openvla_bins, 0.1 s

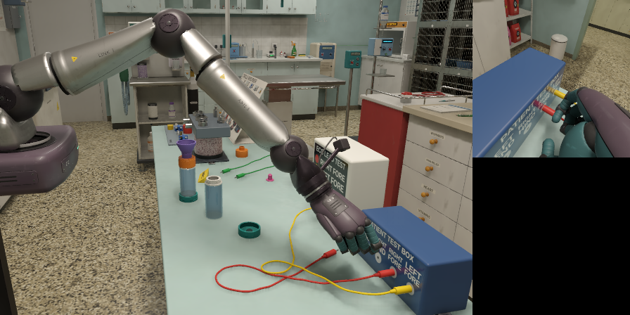R 252 178 788, 42 78 46, 42 29 -86, 14, tips 17 27 107, 17 67 108, 6 43 74, -10 40 64, -22 39 57. Base. Camera 486, 0 -95 -31

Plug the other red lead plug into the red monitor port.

116 132 140 130 116 121 37 128 128 128 128 128 128 128 128 128 128 128 129 128 128 128 128 128 128
